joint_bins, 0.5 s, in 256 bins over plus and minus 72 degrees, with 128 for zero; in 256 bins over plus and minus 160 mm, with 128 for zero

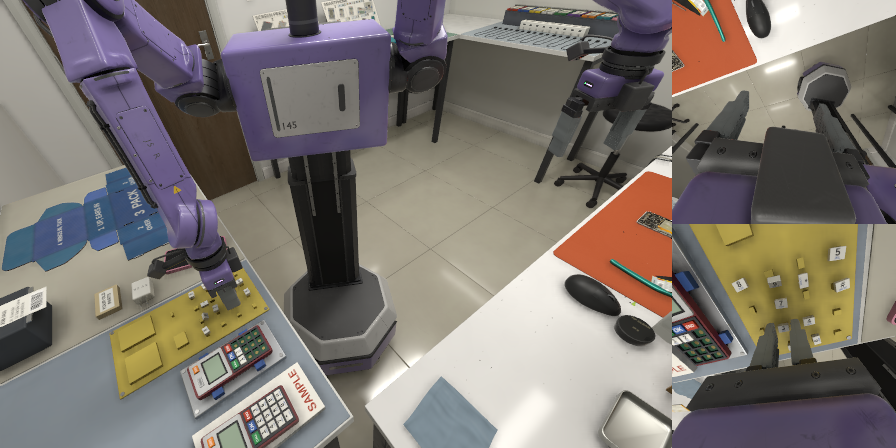R joints 140 9 8 123 137 25 95, 406 -223 27, 0 0 -100, -92 -40 0, 21. L joints 157 -14 -53 117 51 -74 -43, 349 472 257, 0 0 -100, 0 -100 0, 94. Torso joints 778. Base. Camera 807 -6 559, -74 3 -67, 11 99 -7

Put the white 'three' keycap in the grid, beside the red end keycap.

128 128 128 128 128 128 128 26 128 128 128 128 128 128 128 255 128 128 128 128
